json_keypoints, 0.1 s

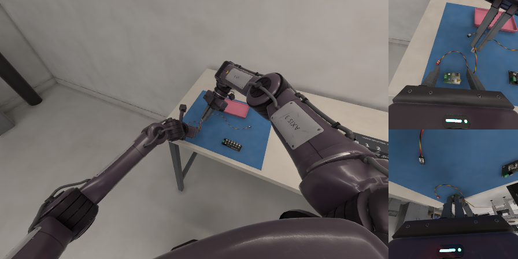R 633 -260 65, -15 58 -80, -97 -24 0, 7. L 616 -178 34, 53 -45 -72, -65 -76 0, 66. Camera 131 -28 632, 61 -22 -77, -34 -94 0
{"right": {"points": [650.7, -330.0, 160.7, 646.0, -256.8, 64.8, 620.2, -263.2, 64.9]}, "left": {"points": [553.1, -123.3, 120.2, 588.5, -210.5, 34.3, 644.5, -145.2, 34.1]}}

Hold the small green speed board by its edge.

{"right": {"points": [650.7, -329.9, 160.8, 642.8, -257.4, 64.9, 623.3, -262.3, 65.0]}, "left": {"points": [552.8, -121.0, 109.4, 592.1, -203.8, 23.5, 640.3, -147.6, 23.3]}}
